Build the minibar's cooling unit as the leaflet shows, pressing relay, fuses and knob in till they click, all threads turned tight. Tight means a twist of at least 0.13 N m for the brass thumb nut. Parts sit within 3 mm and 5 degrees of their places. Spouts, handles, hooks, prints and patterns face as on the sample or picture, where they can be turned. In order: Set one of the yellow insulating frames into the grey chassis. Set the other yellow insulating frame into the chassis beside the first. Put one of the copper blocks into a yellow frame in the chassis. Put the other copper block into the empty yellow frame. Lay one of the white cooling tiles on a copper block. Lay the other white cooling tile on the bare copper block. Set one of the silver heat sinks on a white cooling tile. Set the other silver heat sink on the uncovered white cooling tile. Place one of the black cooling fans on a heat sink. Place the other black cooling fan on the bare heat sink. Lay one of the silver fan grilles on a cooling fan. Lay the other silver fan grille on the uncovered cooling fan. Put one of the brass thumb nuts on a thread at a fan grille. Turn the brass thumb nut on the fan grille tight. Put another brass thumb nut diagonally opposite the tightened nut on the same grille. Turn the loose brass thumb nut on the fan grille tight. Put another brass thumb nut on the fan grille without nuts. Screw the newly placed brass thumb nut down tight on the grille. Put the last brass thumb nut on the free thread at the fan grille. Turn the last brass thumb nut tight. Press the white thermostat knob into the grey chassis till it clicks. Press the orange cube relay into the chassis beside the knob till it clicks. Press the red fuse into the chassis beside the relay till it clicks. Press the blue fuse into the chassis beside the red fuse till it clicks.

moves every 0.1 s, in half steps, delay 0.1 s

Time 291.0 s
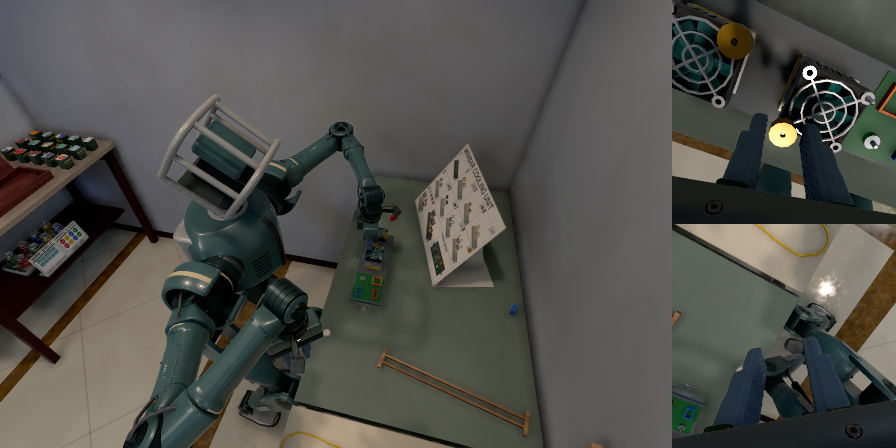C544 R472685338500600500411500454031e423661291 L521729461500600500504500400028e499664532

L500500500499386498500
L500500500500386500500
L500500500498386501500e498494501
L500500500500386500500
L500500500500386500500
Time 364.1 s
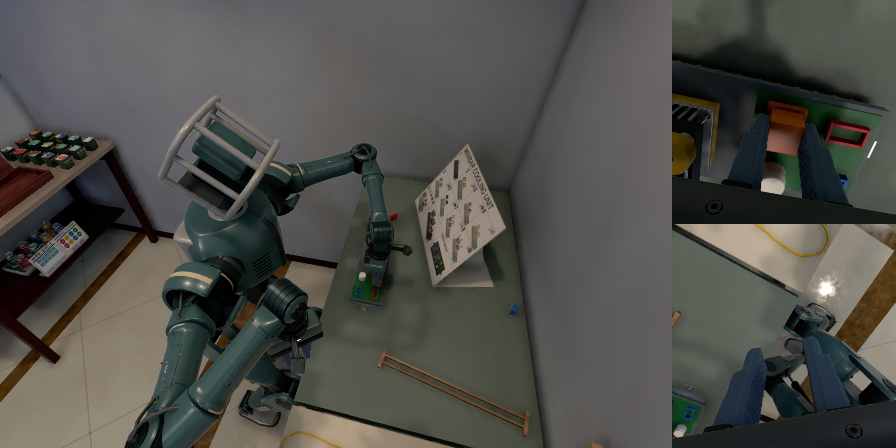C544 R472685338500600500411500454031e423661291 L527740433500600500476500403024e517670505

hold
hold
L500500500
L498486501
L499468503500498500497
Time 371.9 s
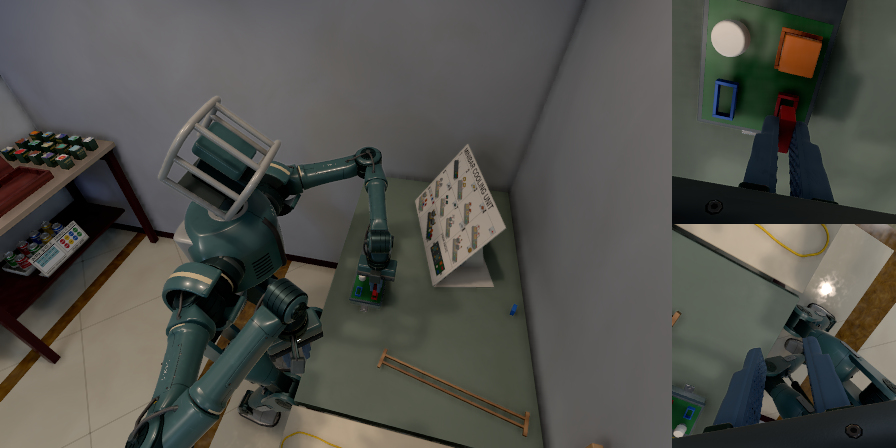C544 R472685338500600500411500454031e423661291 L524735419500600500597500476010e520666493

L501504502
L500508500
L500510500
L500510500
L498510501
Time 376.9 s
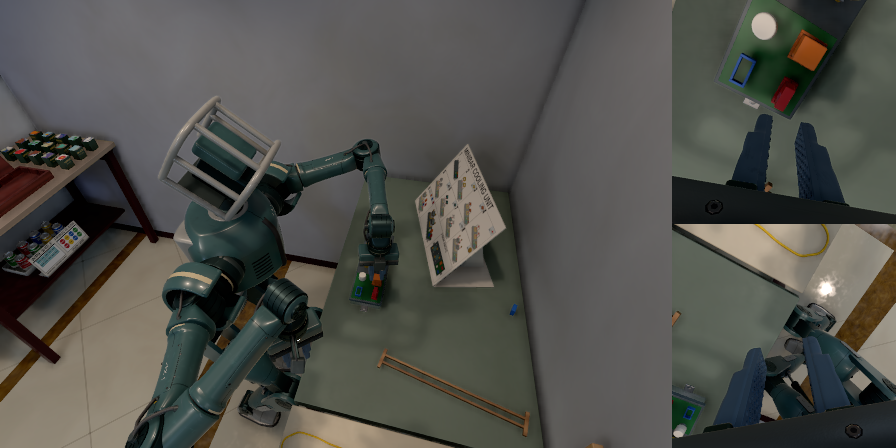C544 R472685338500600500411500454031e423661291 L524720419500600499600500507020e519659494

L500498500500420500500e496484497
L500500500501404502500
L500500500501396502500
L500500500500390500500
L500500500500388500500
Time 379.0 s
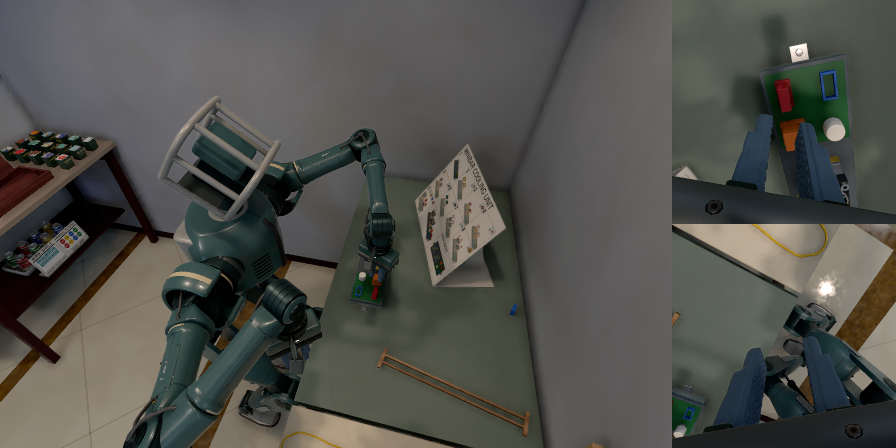C544 R471685338500600500411500455031e422661291 L524720418500600500422500563020e517649492

B502498469
B502498462
B502498454
B503498447
B503497441
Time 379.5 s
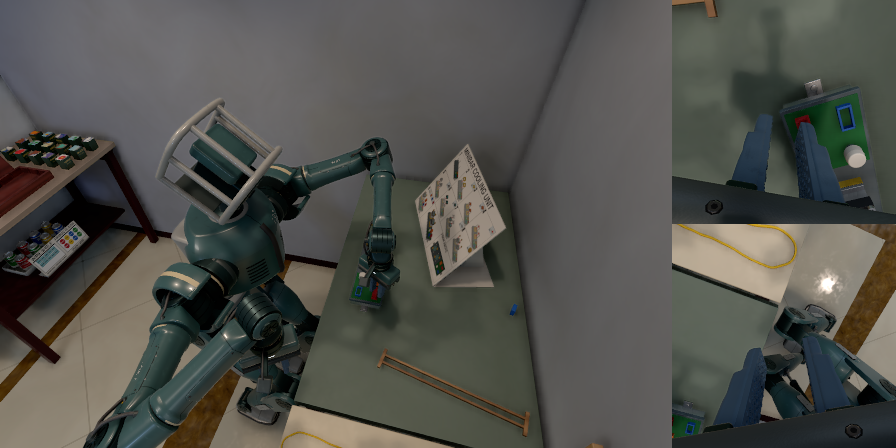C544 R459685330500600500405500468031e407661290 L523720403500600500431500573020e525649478

B504497435
B504496430
B504496425
B504496422
B504496419
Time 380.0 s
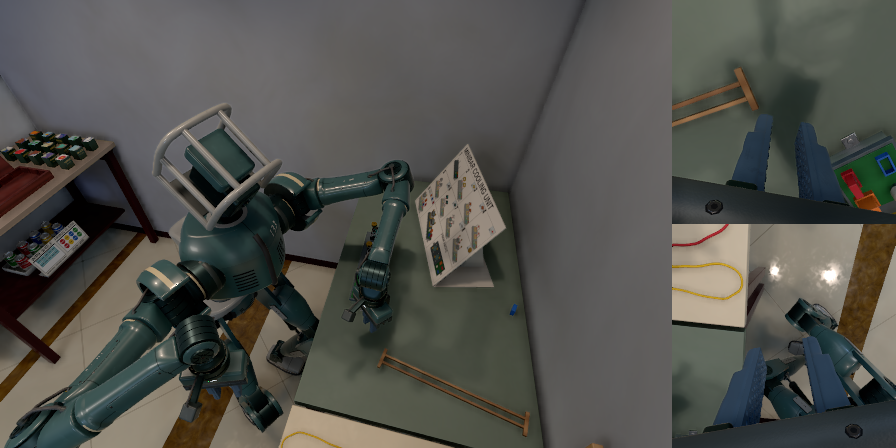C544 R435685320500600500400500493031e375661295 L515720374500600500452500588020e536649448

B504496417
B504496415
B505496415
B505496416
B505496417
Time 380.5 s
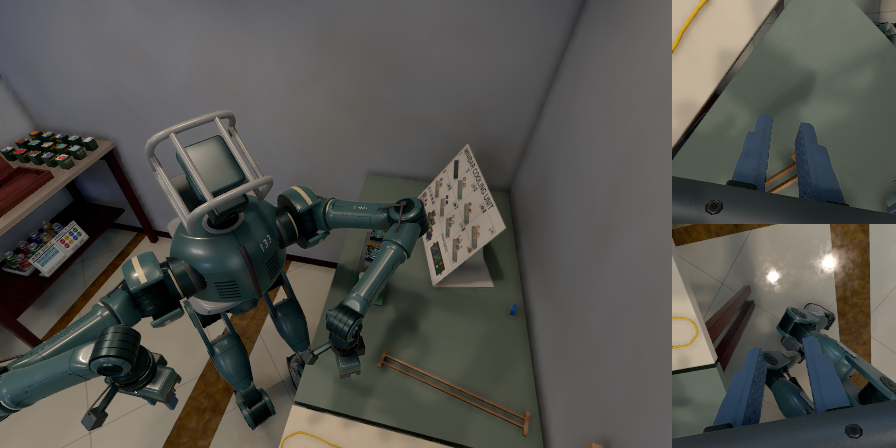C544 R404685317500600500403500524031e339661311 L496719344500600500481500598020e538649409

B504496418
B504496421
B504496425
B504496429
B503497434
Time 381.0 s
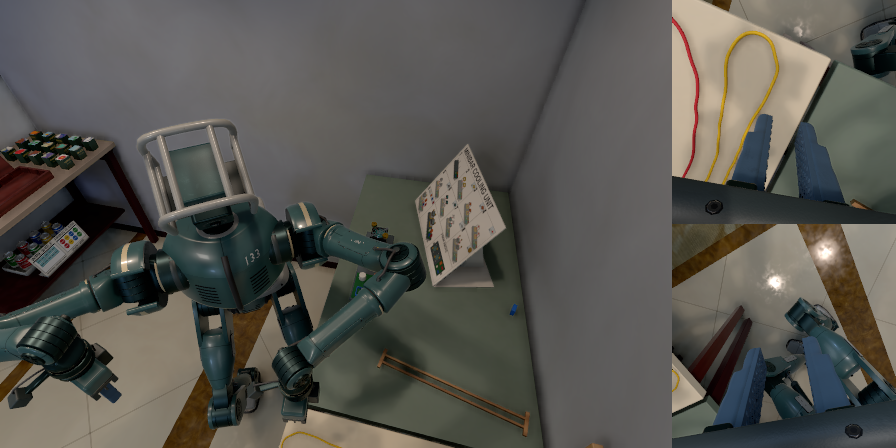C544 R375685323500600500414500551031e310661336 L471720322500600500510500599020e530649371

B503497440
B503497447
B503498454
B502498460
B502499468
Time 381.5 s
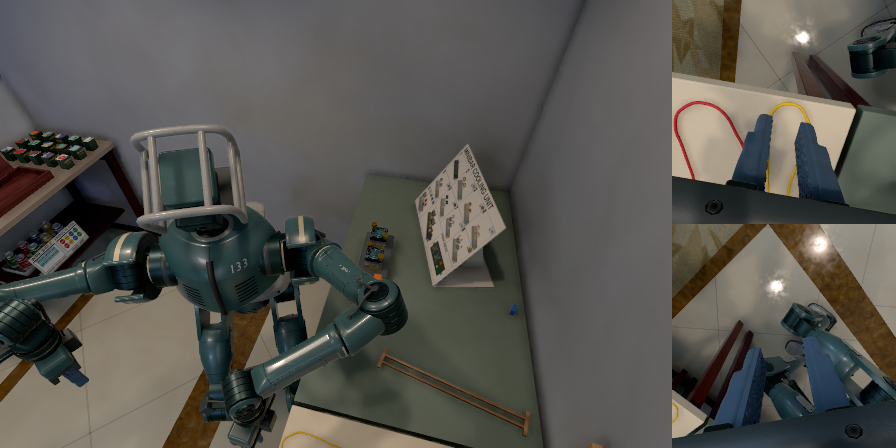C544 R356685332500600500426500567031e295661359 L450720312500600500530500595020e517649346

B501499476
B501499485
B500499493
hold
hold
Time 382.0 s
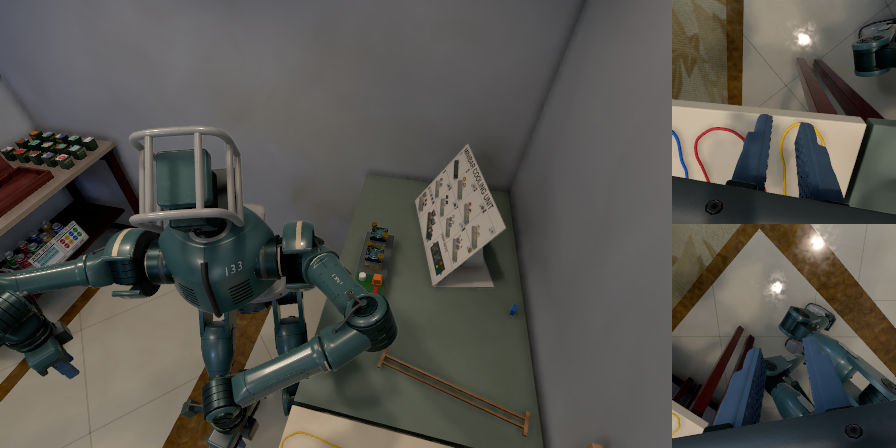C544 R350685336500600500430500572031e290661368 L443720310500600500536500593020e510649338

hold
hold
L513500505500494500524
L530500512499488498500
L555502522499478498500
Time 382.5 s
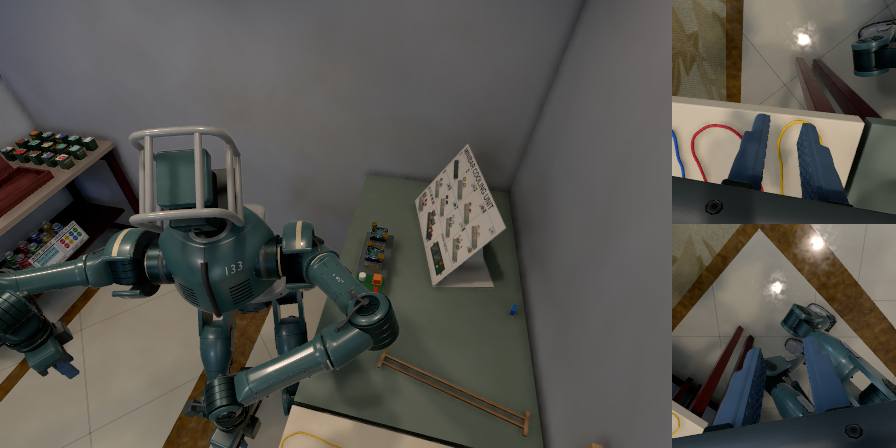C544 R350685336500600500430500572031e290661368 L445720310500600500533500594028e511649339

L575502531499468498500
L586502536499462498500
L589500537496462497500
L589502537498462496500
L588502535498462496500
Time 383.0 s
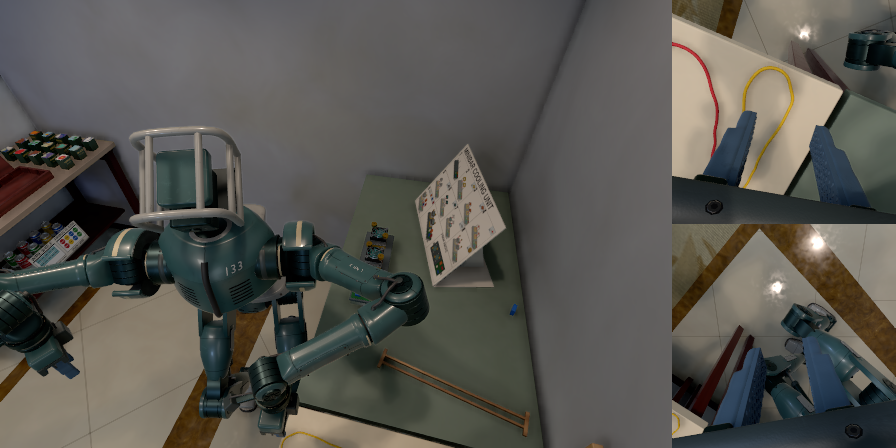C544 R350685336500600500430500572031e290661368 L465720319502600498504502600044e528650351

L588502535498462496500e562514579
L591502536496462497500
L589500537496462497500
L591502536496462497500
L590502534496462497500
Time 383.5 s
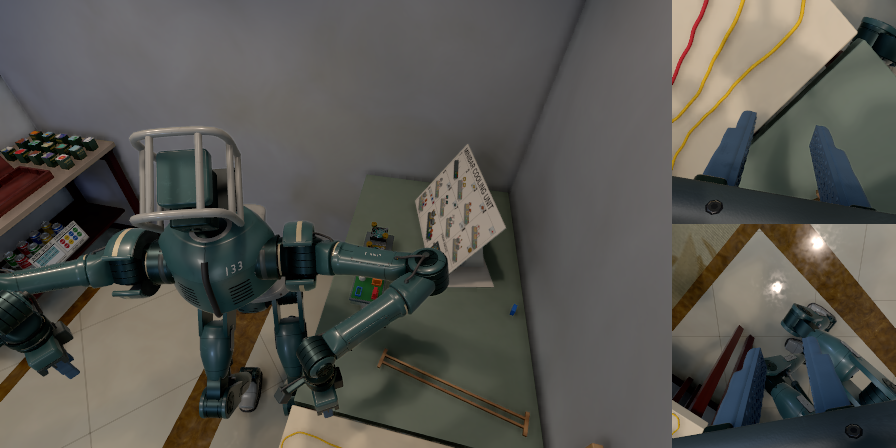C544 R350685336500600500430500572031e290661368 L489720329505600496469505595044e545656373

L589502537497462499500
L589500537497464499500
L591500536496462497500
L590502534496462497500
L590502534496462497500
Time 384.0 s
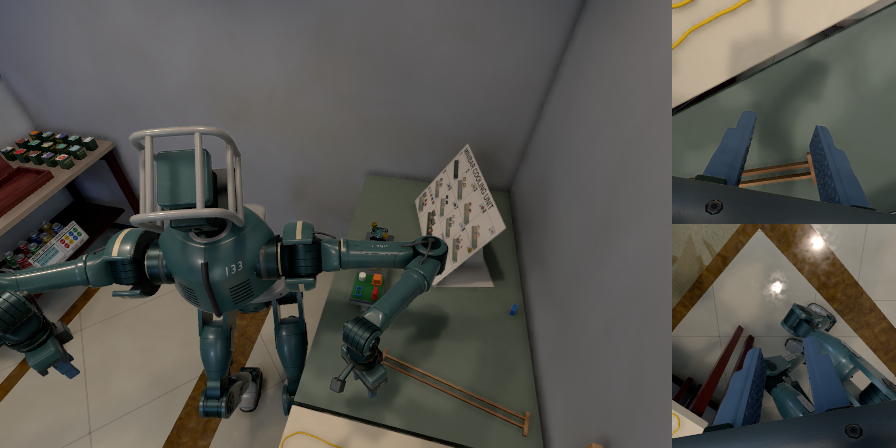C544 R350685336500600500430500572031e290661368 L512721339506600495439508578044e553673399

L593502535496462497500
L591500536496462497500
L591500536495462498500
L590502534495462498500e482518564
L591502536495462498500e482504560
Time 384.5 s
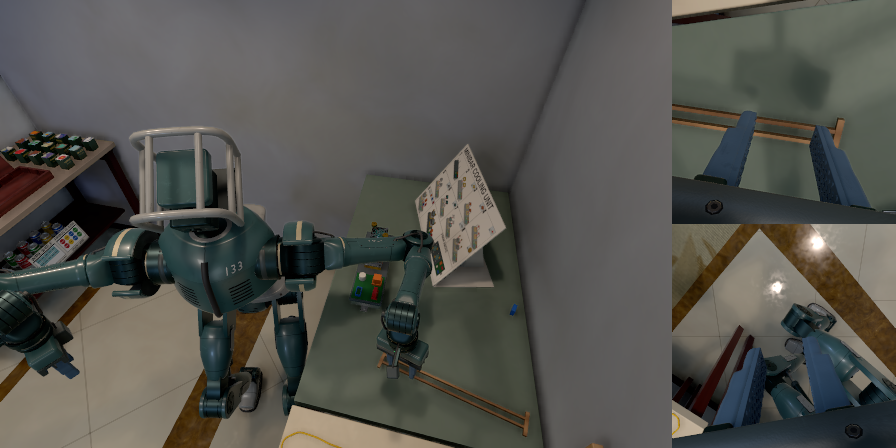C544 R350685336500600500430500572031e290661368 L536721348509599493415511552044e550688420

L589500537495464498500e482498555
L587500538495464498500e483498548
L588500540495462498500e483502539
L587500542494462501500e483512533
L585498543494462501500e484512528
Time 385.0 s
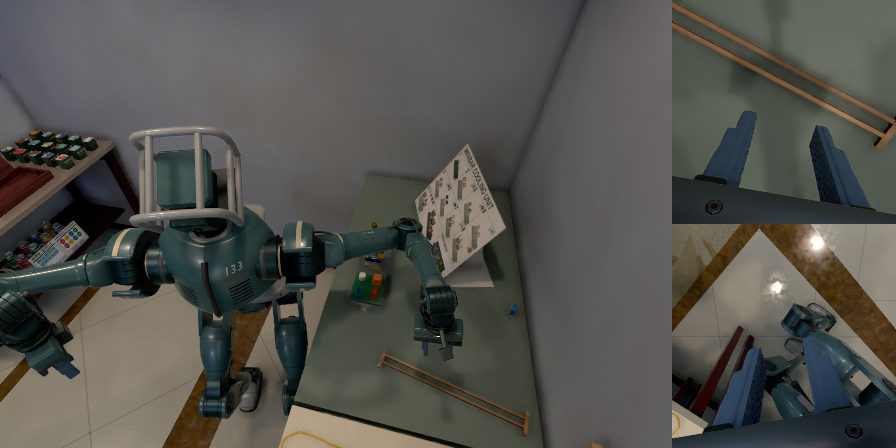C544 R350685336500600500430500572031e290661368 L559722359512599492403513520044e545689434

L585498543493462499500e486512522
L583500544493462499500
L583500547493464499500
L582498549493464499500
L582496549493462499500e497504504
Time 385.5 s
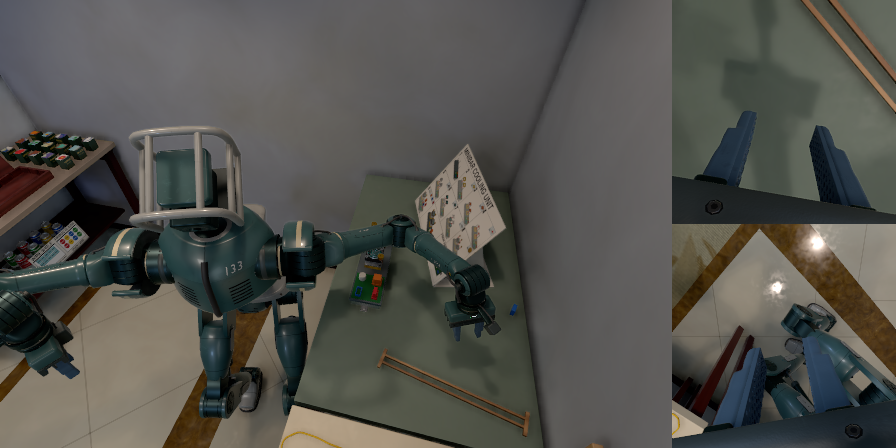C544 R350685336500600500430500572031e290661368 L582722371514598490402513485044e541691439

L581498552494462501500e498506501
L579498553492462502500e501504497
L579496553491464500500e503498496
L579496553491464500500e506496490
L578498556494464501500e509492487
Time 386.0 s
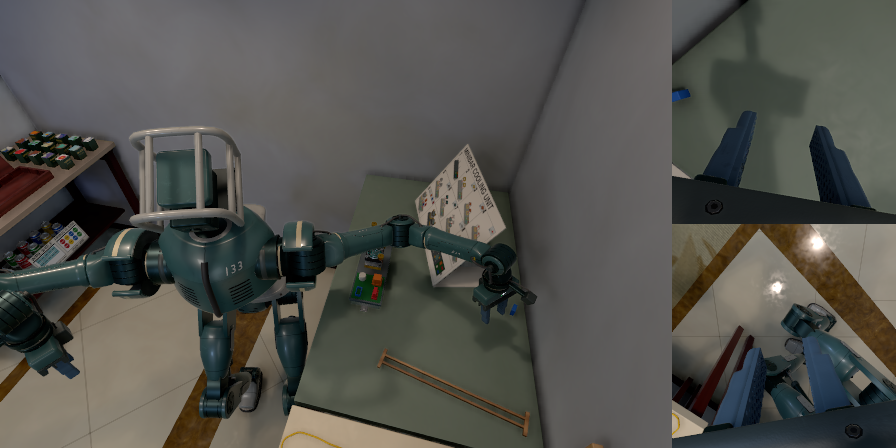C544 R350685336500600500430500572031e290661368 L603721385517598488413509452044e541692440

L577500554492462502500e513490481
L579506553491462500500
L580518555491464500500e517490470
L577534554494464501500e517494461
L566554544494470501500
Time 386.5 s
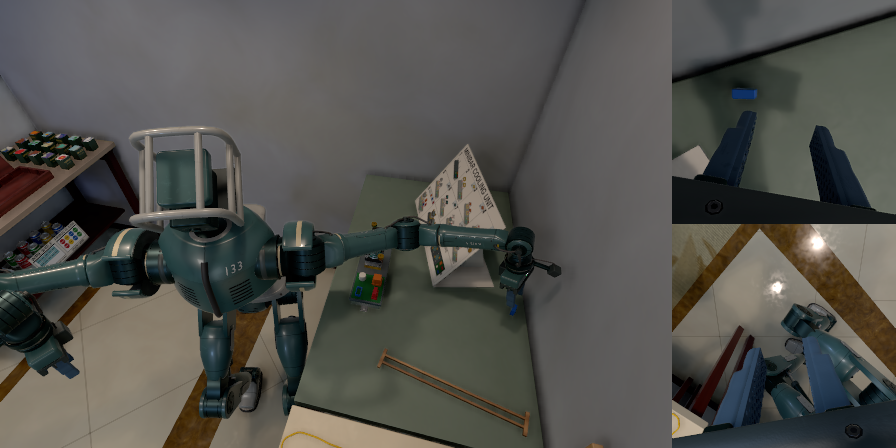C544 R350685336500600500430500572031e290661368 L624723400519597487434503425044e545689434

L550570534496478500500
L529564519497486499500
L513546505
L504522498
L500508500
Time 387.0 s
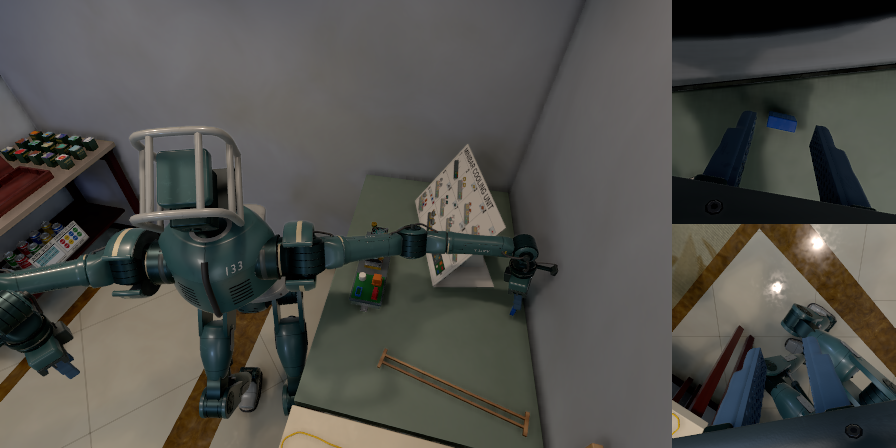C544 R350685336500600500430500572031e290661368 L633738406520597487446500416044e548689426

hold
hold
L499510498
L498522501
L498534501
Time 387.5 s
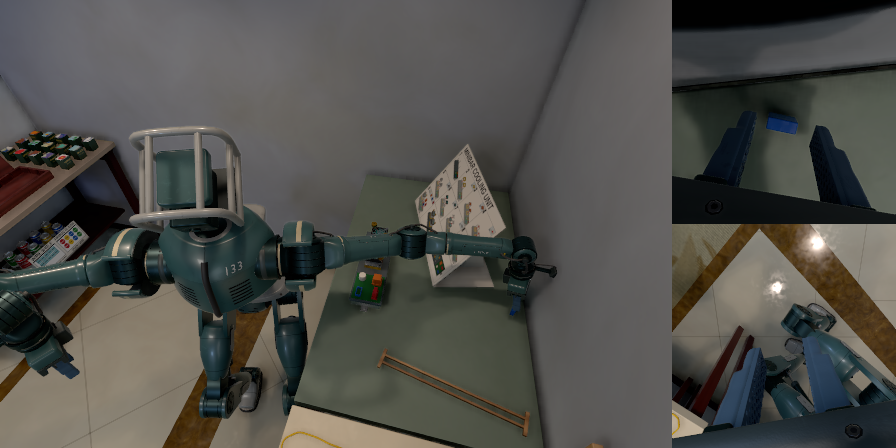C544 R350685336500600500430500572031e290661368 L632740406521597487446500416044e547690427

L498540501
L498534501
L498522501
L500510500
hold
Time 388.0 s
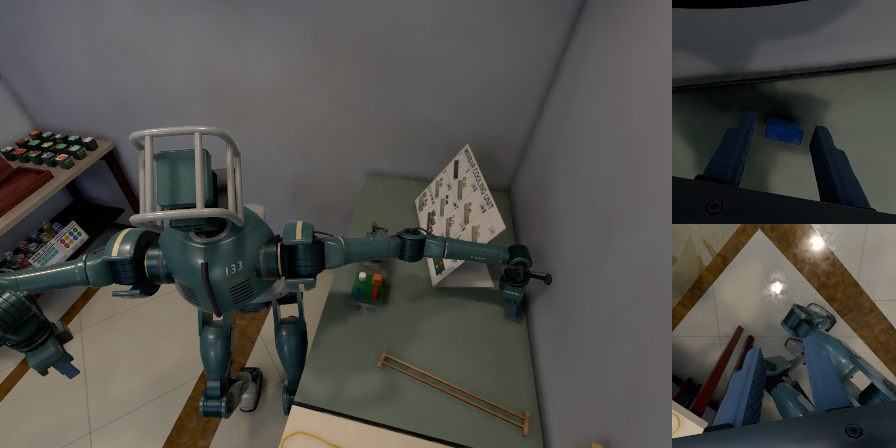C544 R350685336500600500430500572031e290661368 L632748407521597487446500416044e547693426

hold
L500500500500500500460
L500500500500500500460
L500500500500500500460
hold
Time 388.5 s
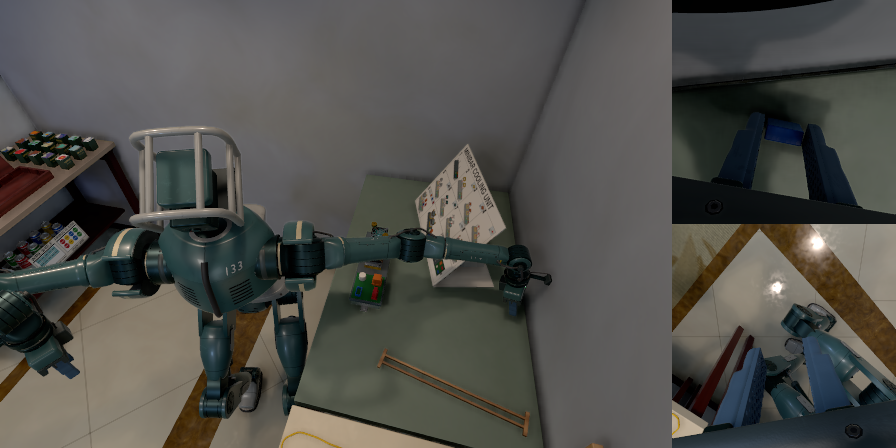C544 R350685336500600500430500572031e290661368 L632748406521597487446500416028e547693426

hold
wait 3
L500484500e498502501
L496464497500502500500
L478444486501512497500
L457434476505524496500
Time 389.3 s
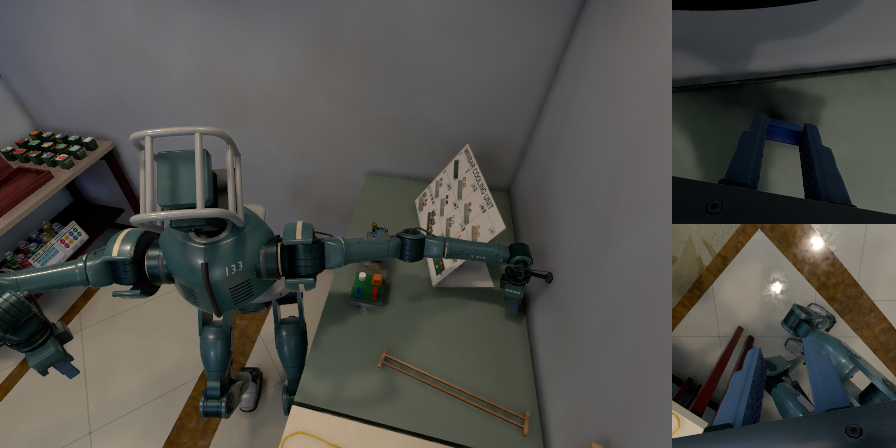C544 R350685336500600500430500572031e290661368 L632744406521597487445500416026e547693427

L445440469507532497500
L440454462509536496500e482508536
L439466461509538496500e481512529
L439470461507538497500e484508526
L437474462507540497500e486506522
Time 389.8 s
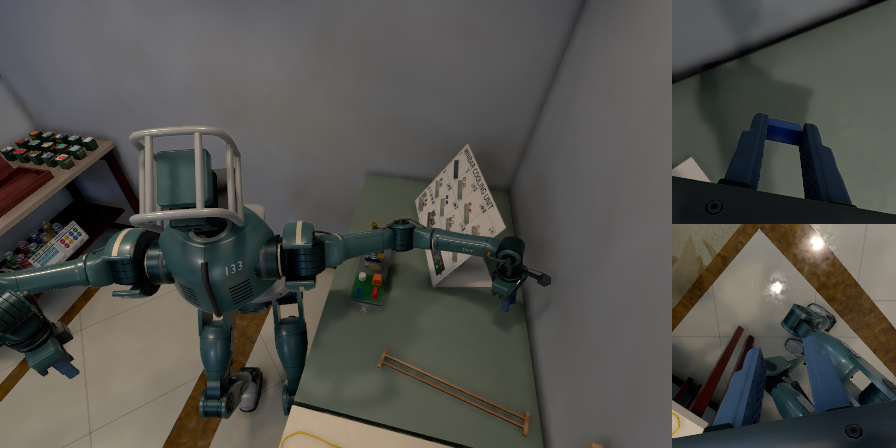C544 R350685336500600500430500572031e290661368 L618730398522597487425508435026e541694438

L436476460507538497500
L439476461507538497500
L439474461509538496500
L439474461509538496500
L439474461507538497500e497500504
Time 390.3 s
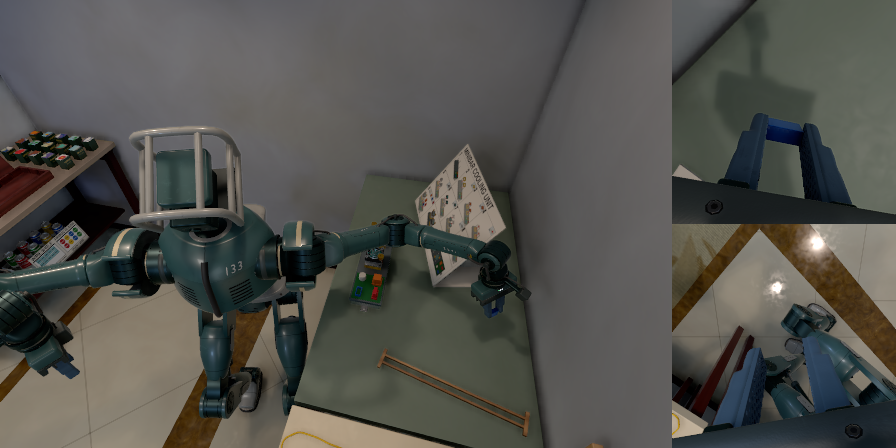C544 R350685336500600500430500572031e290661368 L602723388521597487408516465026e538694443

L440476462507538497500e500502500
L440476462507538497500e501494502
L439476461509536496500e504474505
L439476461508536494500e504472505
L440482462509536496500e507472501
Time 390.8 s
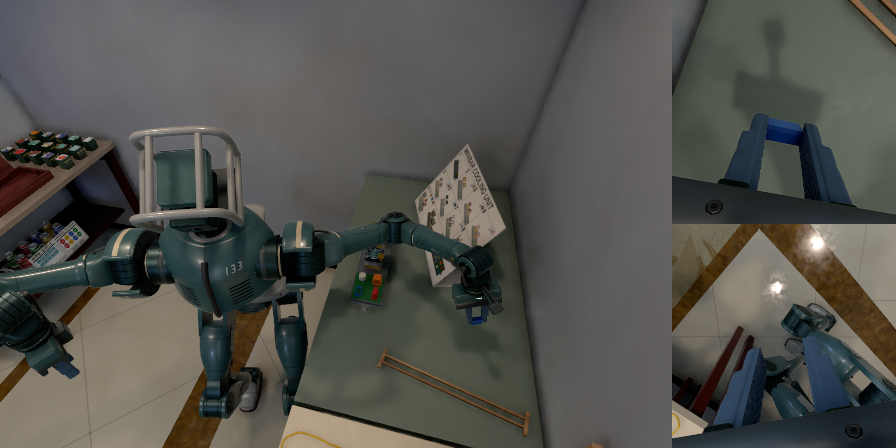C544 R350685336500600500430500572031e290661368 L586716378521597487402521500026e538691444

L443486465507534497500e507466501
L457496472505526497500
L472504483502518499500
L488506493
L497504499500502500500
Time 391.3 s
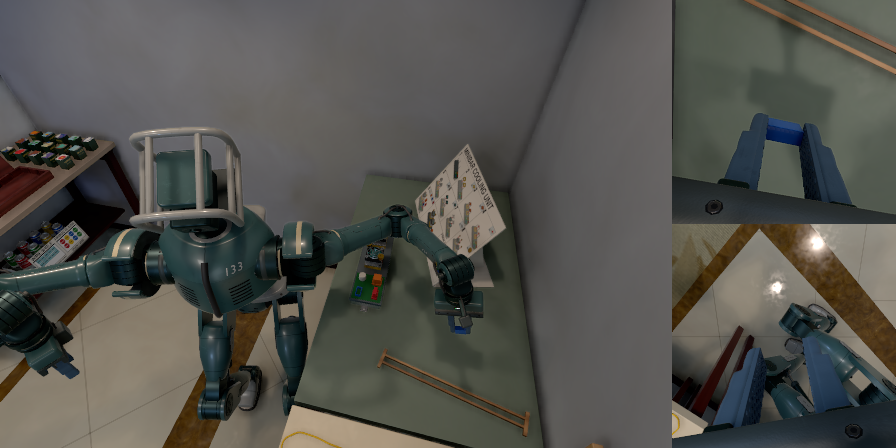C544 R350685336500600500430500572031e290661368 L573714370521597487407524527026e540685444

L500500500
hold
hold
B496496505
B490489514
B483481523
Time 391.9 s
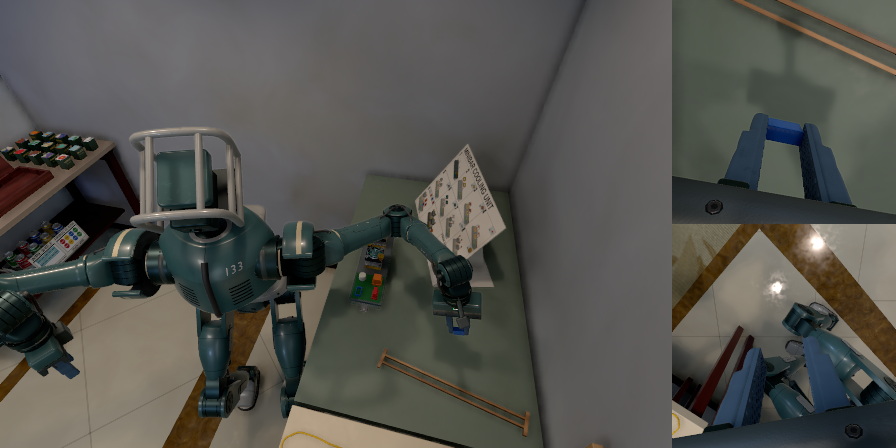C544 R350685336500600500430500571031e290661368 L573715370521597487407524527026e539685445

B478474531
B474469537
B472466540
B471466540
B473467539
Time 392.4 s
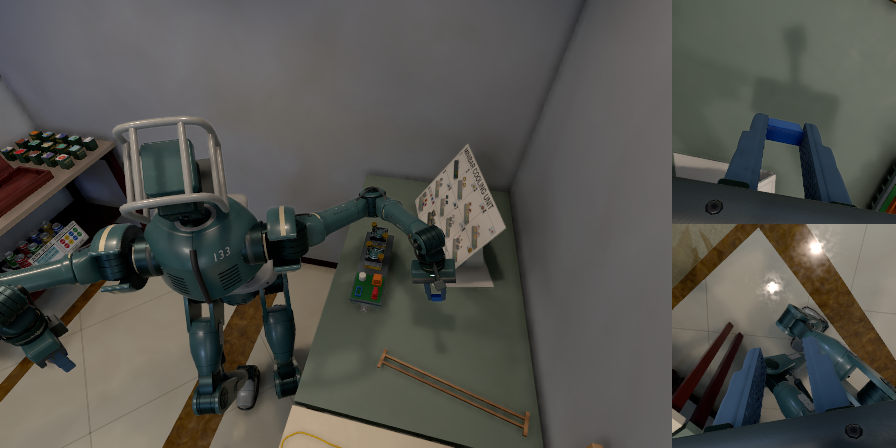C544 R345685339500600500422500563031e282661365 L562714400522597489404524516026e520685470

B476471535
B481477528
B487485519
B494493509
hold
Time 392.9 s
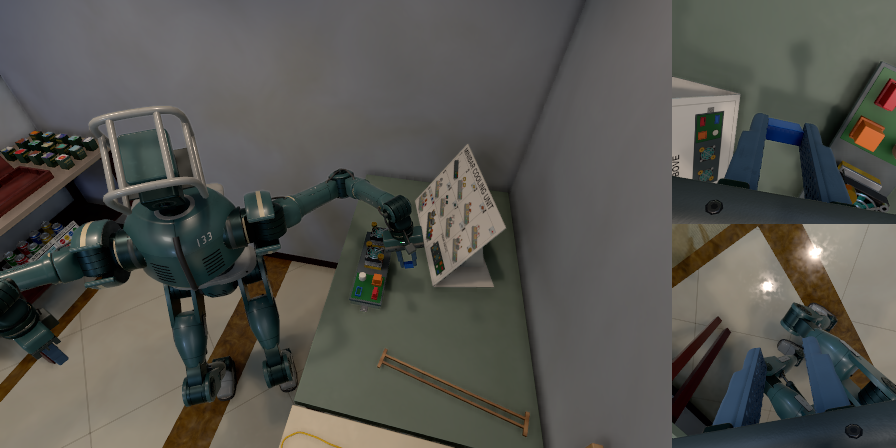C544 R339685342500600500415500553031e274661360 L548714427524597492403524505026e498685492

hold
L497502499503506501500 B500500500
L491502500504512503500
L483502497506520504500
L477504498507528505500
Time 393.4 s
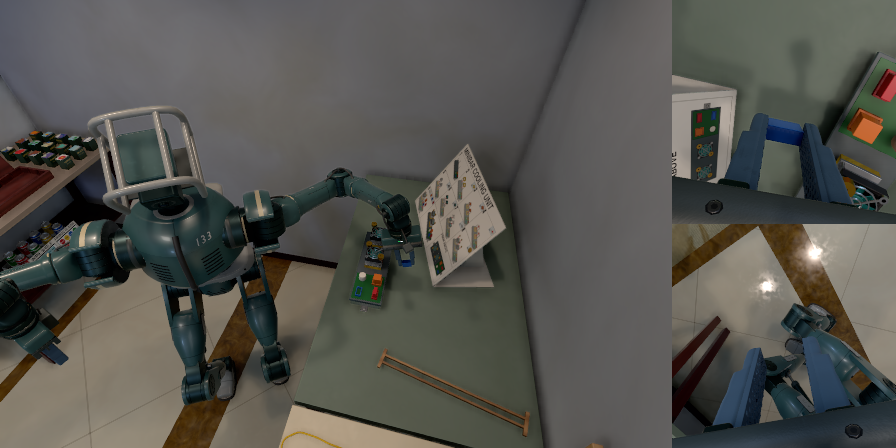C544 R339685342500600500415500553031e273661360 L547715428522597492403523509026e498685493

L474506497510534506500e498478505
L474506497511536508500e500474504
L473506495509536509500e501484502
L473506495509536509500
L474508497509536509500e501486502
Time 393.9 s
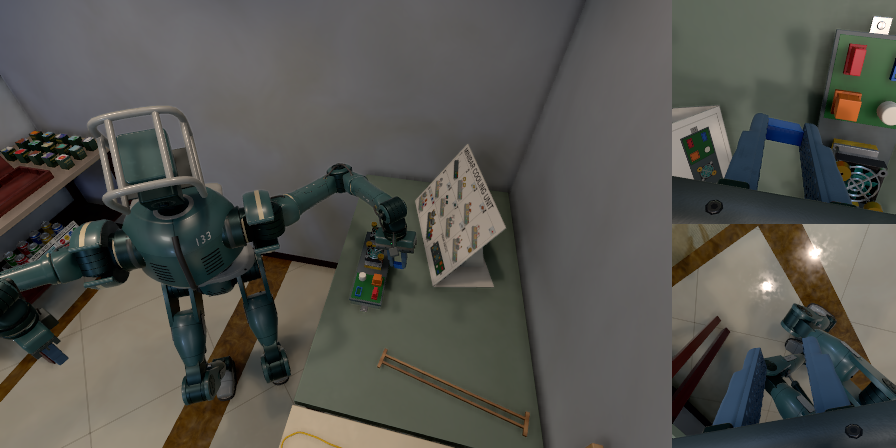C544 R339685342500600500415500553031e273661360 L540716427514599494409515539026e498681493

L474506497506536508500e499476503
L473506495504536509500
L473506495504536509500
L473506495504536509500
L474506497504538509500
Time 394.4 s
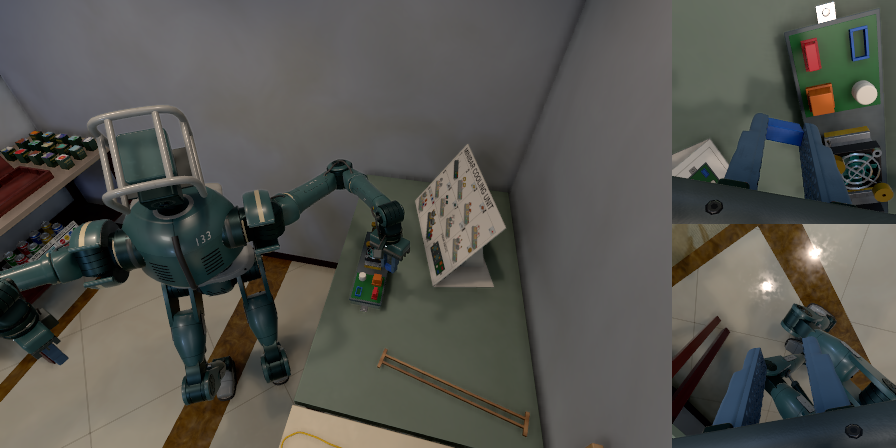C544 R339685342500600500415500553031e273661360 L533718426505600497426506567026e498677493

L474506497504538509500e504486498
L473504495504536509500e501480497
L473504495503536510500
L473506495501536511500
L474506497501536511500
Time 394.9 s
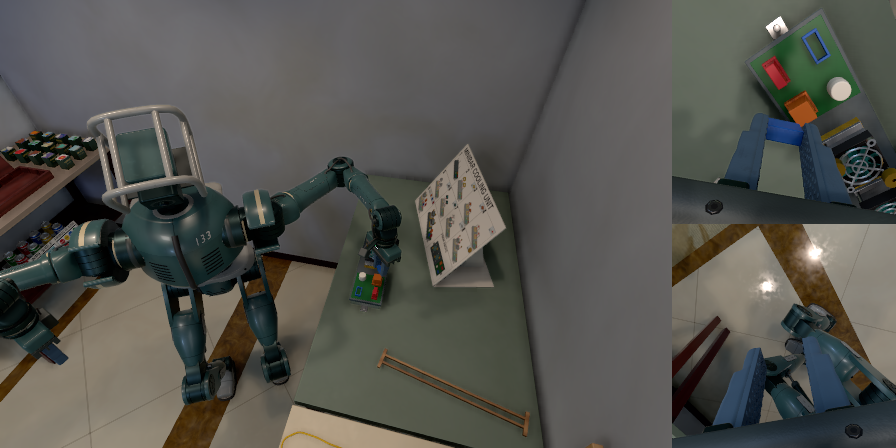C544 R339685342500600500415500553031e273661360 L526719425496600500453498588026e499674493

L474504497501536511500
L474504497499536512500
L474506497499536512500
L473508495498536510500e504486494
L471510496498536510500
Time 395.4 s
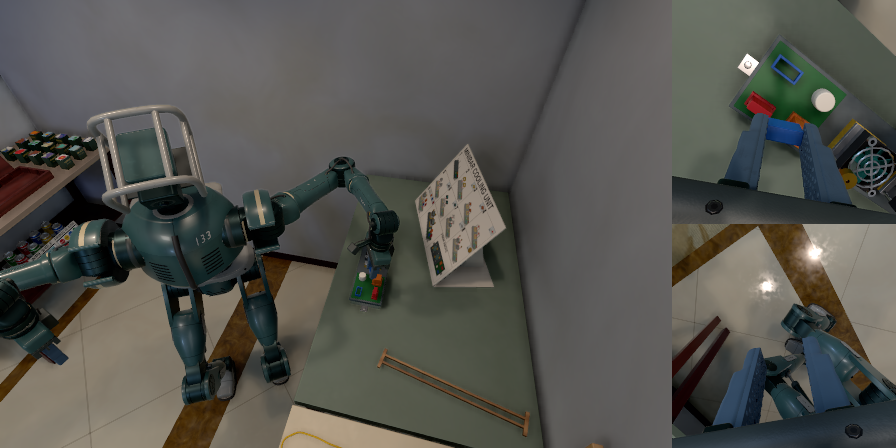C544 R339685342500600500415500553031e273661360 L519720424487599503485495599026e500674492

L472512498497536512500
L474520497495534513500
L478540495496530511500
L480558496495526509500
L488556499497516504500e502506499
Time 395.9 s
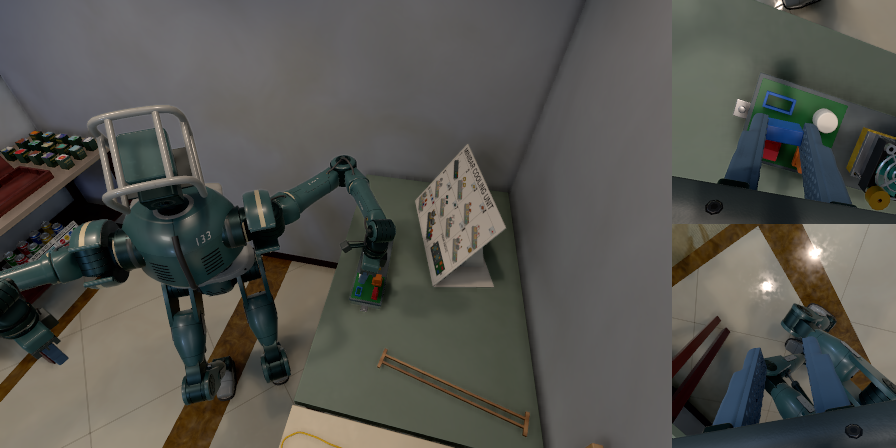C544 R339685342500600500415500553031e273661360 L512726423478597506517498598026e501672491

L496542500498506501500
L500522500
L502508499
hold
hold
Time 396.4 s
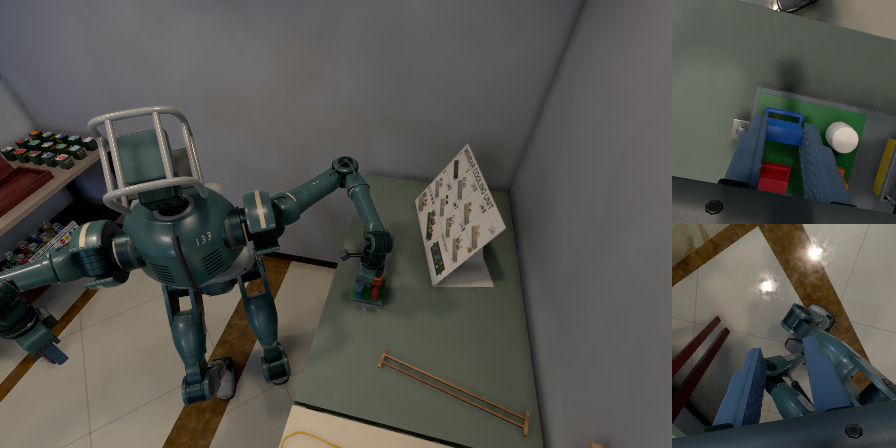C544 R339685342500600500415500553031e274662360 L511735423476597506525500597026e501672490

hold
L498502501
L498506501
L498508501
L498510501
L498510501
L498510501
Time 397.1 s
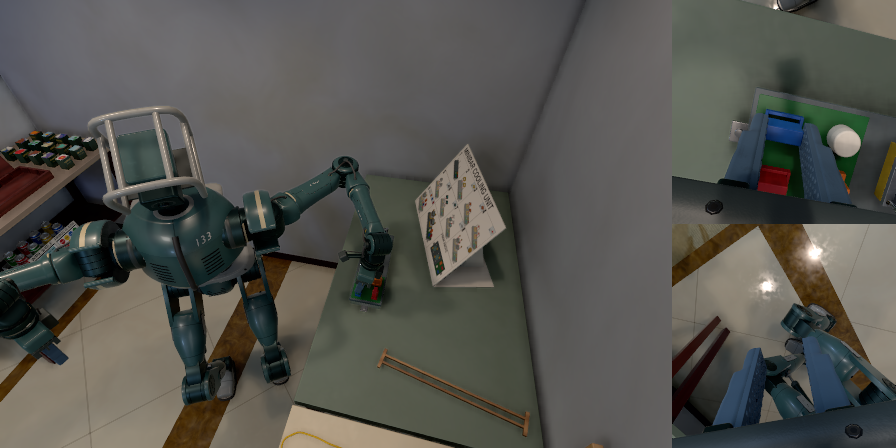C544 R339685342500600500415500553031e274662360 L510737423476597506524500597026e501672490

L500510500
L500510500
L500510500
L500500500
hold
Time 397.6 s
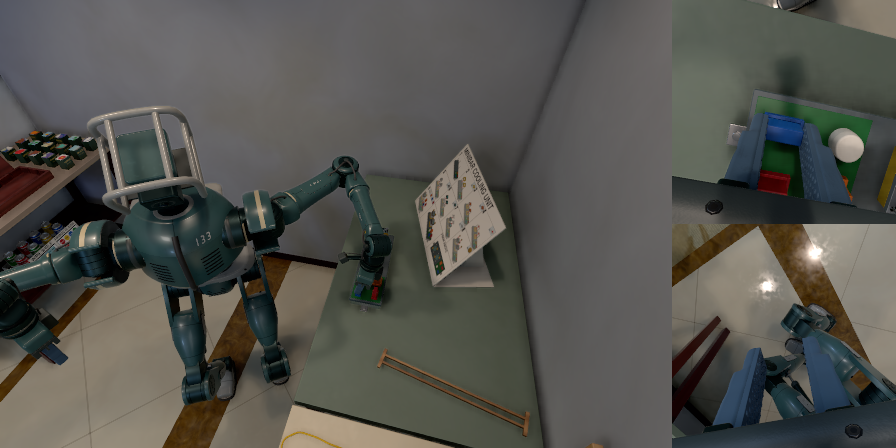C544 R339685342500600500415500553031e273662360 L510738423476597506524500597026e501672490

hold
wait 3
L500506500
L500512500
L500518500
L500524500
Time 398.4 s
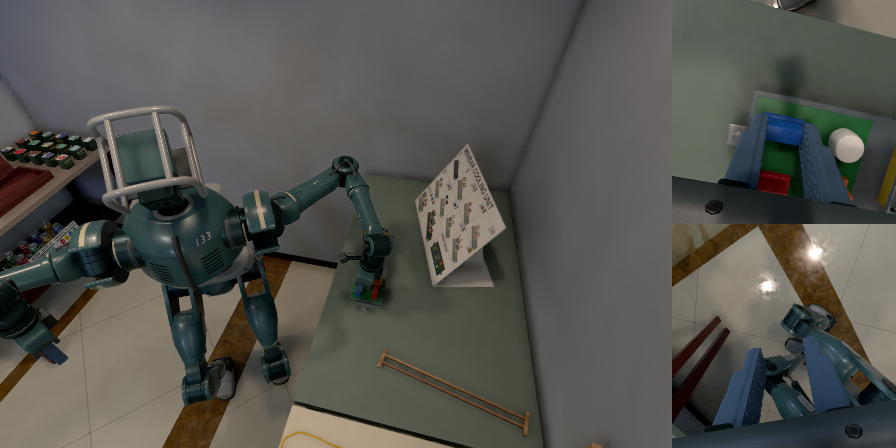C544 R339685342500600500415500553031e274662360 L510739423476597506524500597026e501672490

L500528500
L500526500
hold
hold
L500520500
L500512500
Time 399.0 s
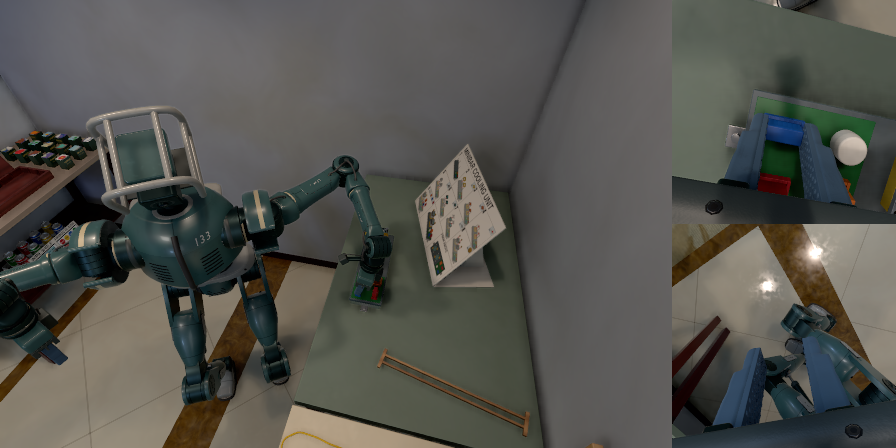C544 R339685342500600500415500553031e273662360 L510740423476597506524500597026e502672489

L500506500
L500500500
L500498500
hold
hold
L500498500500500500510
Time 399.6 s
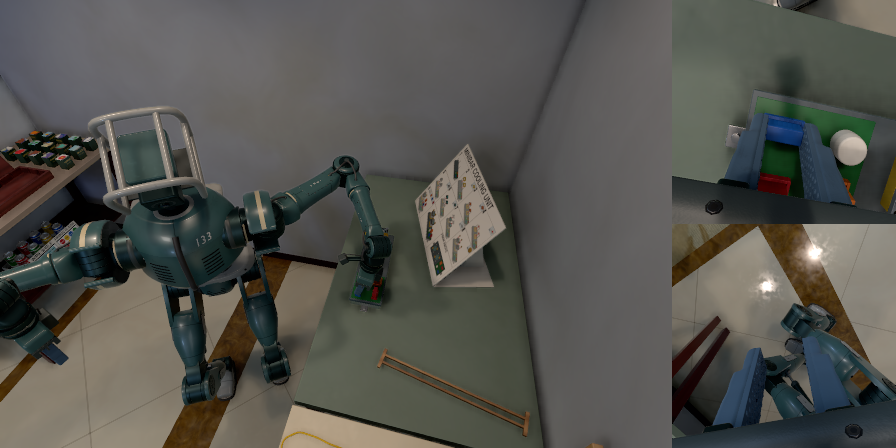C544 R339685342500600500415500553031e274662360 L510740423476597506524500597026e501672490

hold
hold
hold
L500498500
L500488500
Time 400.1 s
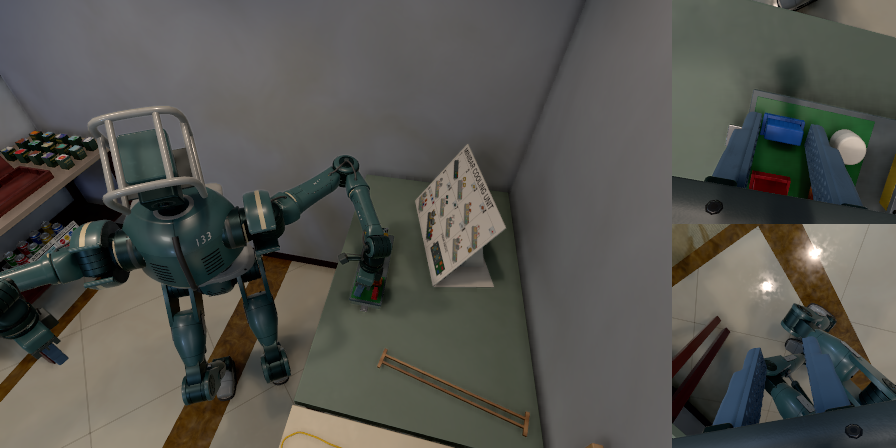C544 R339685342500600500415500553031e274662360 L510739423476597506524500597036e501671490

L500472500
L500446500e495508504
L500426500
L500416500
L498418501500500500534
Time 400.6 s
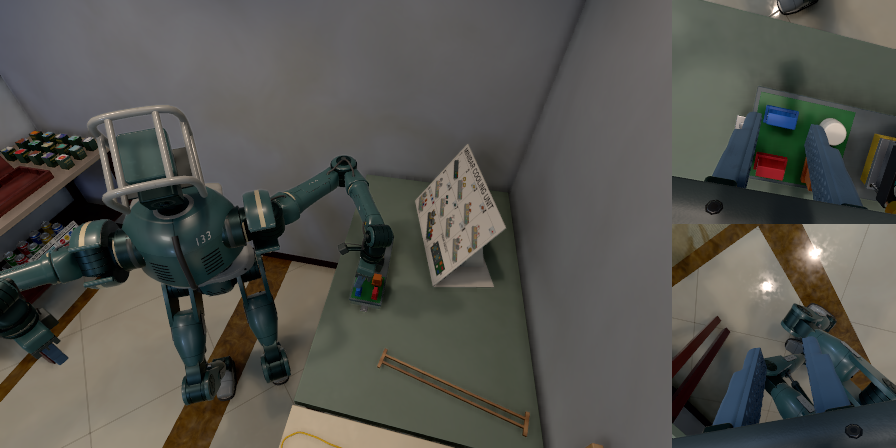C544 R339685342500600500415500553031e273661360 L510727423476597506524500597036e500672491

L500436500e502480495
L500458500e500470496
L500480500e500478496
Le499490498
hold
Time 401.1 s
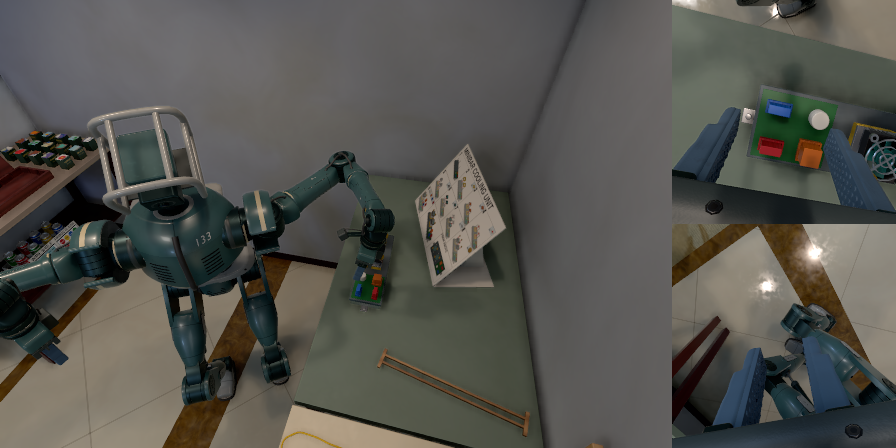C544 R339685342500600500415500553031e273662360 L510714423476597506524500597070e500668491

hold
hold
hold
hold
hold
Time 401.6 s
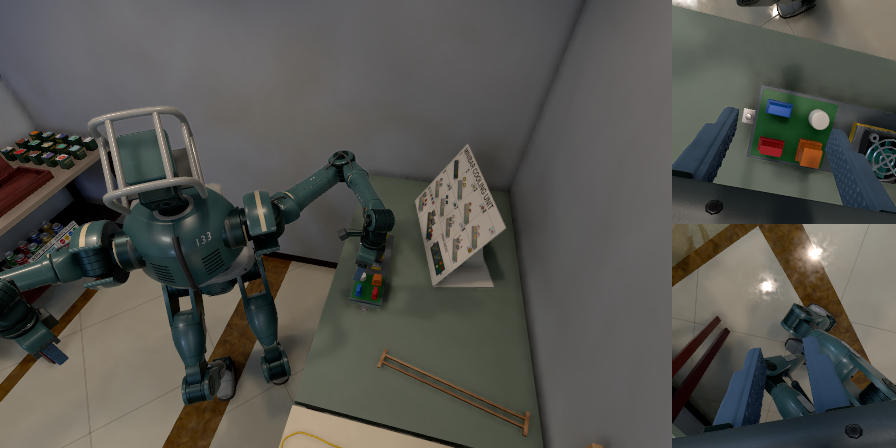C544 R339685342500600500415500553031e274662360 L510714423476597506524500597070e500667491

hold
hold
hold
hold
hold
